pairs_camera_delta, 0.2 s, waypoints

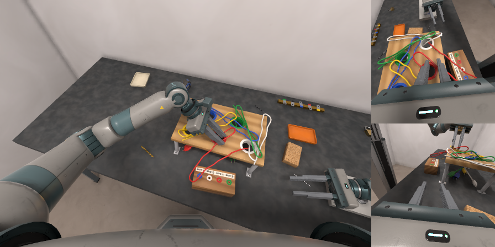R 421 241 642, -94 7 33, 14 -80 58, 45. L 141 60 656, 66 59 47, -31 78 -55, 26. Base. Head 0 54. Camera 744, 0 -58 -82

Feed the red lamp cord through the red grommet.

L: position x=-7 y=-20 z=-24 rotation rx=-0.1 ry=+0.0 rz=+0.1 | base forward=+0 left=+0 turn_left=+0.0 | head pan=+0.0 tilt=-0.1
